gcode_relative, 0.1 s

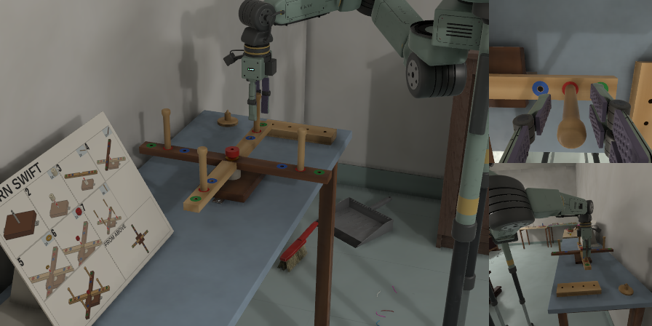R 658 27 129, 0 1 -100, 5 -100 -1, 45. Base. Camera -57 1765 898, 36 -82 -44, -92 -39 -1

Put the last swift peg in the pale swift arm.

G91 G1 X0.1 Y0.0 Z18.0 A0.0 B0.0 C0.0 S59.7
